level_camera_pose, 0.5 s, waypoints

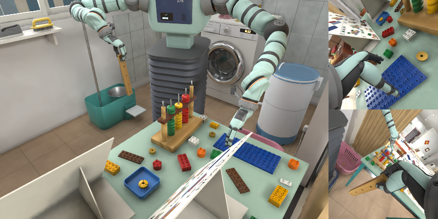R -209 366 985, 9 100 1, 76 -7 -64, 6, tips 13 29 104, 19 47 104, 5 47 105. L 246 539 623, 9 99 11, 63 -14 76, 81, tips 12 11 103, 20 -89 104, 5 -90 105. Base. Camera 1320, -1 55 83, 100 3 0
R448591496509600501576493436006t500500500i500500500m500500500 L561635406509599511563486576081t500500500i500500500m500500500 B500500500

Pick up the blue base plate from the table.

R448591496509600501576493436000t502527487i499486494m499486492 L562634406509599511563486576081i500501500
